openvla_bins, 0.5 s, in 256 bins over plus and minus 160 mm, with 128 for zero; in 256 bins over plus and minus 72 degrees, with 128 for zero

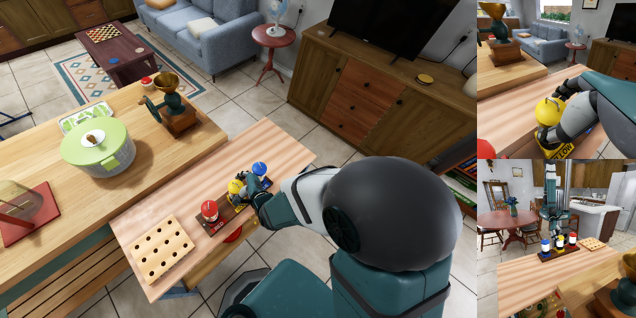R -6 103 735, -58 27 77, 29 -81 51, 61, tips 14 9 124, 24 85 126, 6 85 125. Base. Head 50 57. Camera 805, 0 -54 -84

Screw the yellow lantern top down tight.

125 127 128 130 145 47 162 128 128 128 128 128 128 128 128 128 128 128 128 128 128
